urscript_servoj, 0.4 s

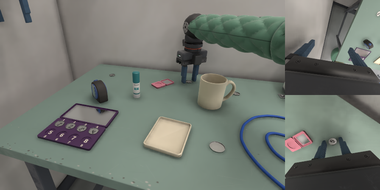R joints 64 27 -69 63 65 -86 -3, 971 -214 814, 0 0 -100, 58 -81 0, 40. L joints 120 -24 133 100 65 59 122, 792 399 1060, 0 0 -100, 0 -100 0, 110. Torso joints 737. Camera 245 -208 1131, 84 23 -49, 25 -97 -1
servoj([1.1098, 0.4642, -1.1975, 1.1019, 1.1349, -1.5089, -0.0500]) # right
rq_move(162) # right
servoj([2.1003, -0.4191, 2.3234, 1.7486, 1.1262, 1.0237, 2.1217]) # left
rq_move(0) # left
set_torso([0.737])

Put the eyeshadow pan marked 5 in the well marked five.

rq_move(204) # right
